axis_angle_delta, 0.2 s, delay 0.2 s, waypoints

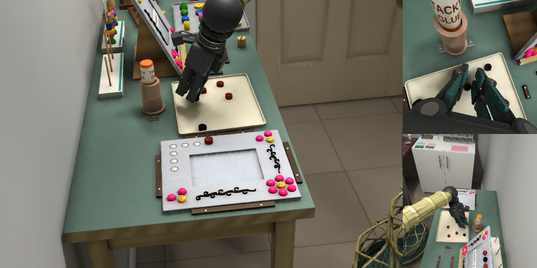R 693 -31 865, 40 -11 -91, -26 -97 0, 18. Camera 409 1018 1510, 20 -79 -58, -98 -20 -6

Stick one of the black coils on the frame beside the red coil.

position: -0.4 2.0 2.5; rotation: -0.55 -0.15 0.82 0.5; gripper: 1.4
